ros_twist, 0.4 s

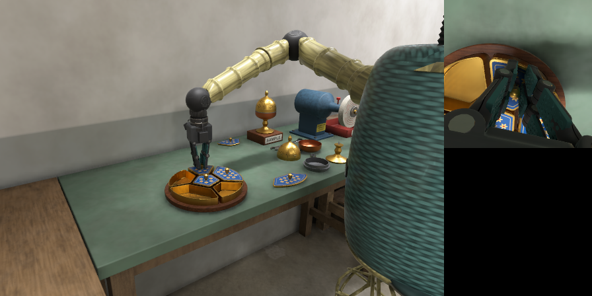R 680 -198 64, 0 0 -100, -71 -70 0, 13. Base. Camera 219 733 499, 35 -87 -34, -93 -37 -1

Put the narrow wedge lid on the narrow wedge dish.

twist: {linear: {x: 0.000, y: 0.000, z: -0.002}, angular: {x: 0.00, y: 0.00, z: 0.00}}
gripper: {position: 0.029}
cmd_vel: {linear: {x: 0.000, y: 0.000}, angular: {z: 0.000}}
